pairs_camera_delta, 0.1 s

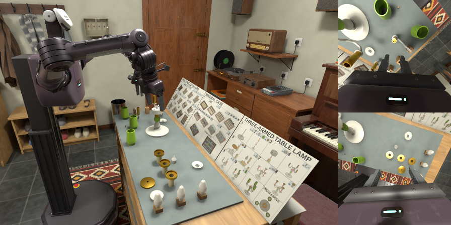R -60 -33 908, 15 84 53, 66 32 -68, 80. L -212 -135 1499, 1 90 43, -79 -25 55, 31. Base. Camera 714, 1 -91 -41

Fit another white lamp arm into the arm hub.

R: position x=+0 y=+0 z=+0 | L: position x=-8 y=+3 z=+12 rotation rx=+0.4 ry=-8.2 rz=-3.5 | base forward=+0 left=+0 turn_left=+0.0
